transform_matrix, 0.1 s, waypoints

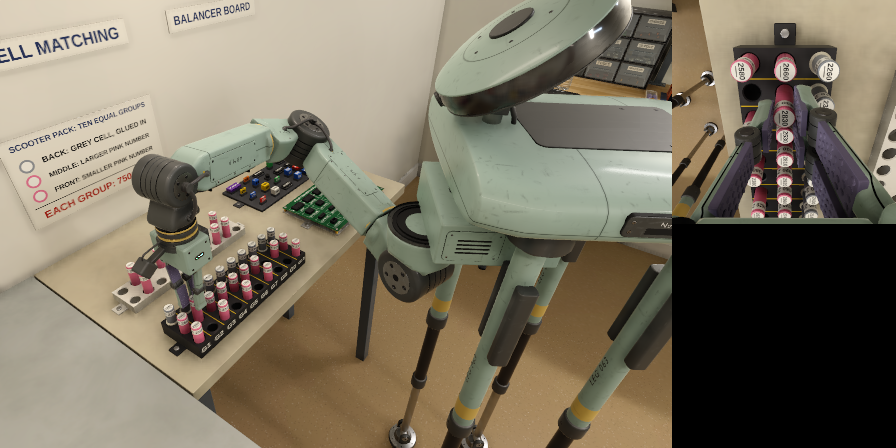R 636 76 90, 0 0 -100, 84 -54 0, 16. Base. Camera 390 609 668, -1 -80 -60, -100 -2 4
matrix: 0.535 0.845 -0.004 0.636 0.845 -0.535 0.002 0.076 0.000 -0.005 -1.000 0.090; gripper: 0.016
base: 0.000 0.000 0.000

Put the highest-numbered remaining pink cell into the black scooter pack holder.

matrix: 0.535 0.845 -0.004 0.636 0.845 -0.535 0.000 0.076 -0.002 -0.003 -1.000 0.072; gripper: 0.012
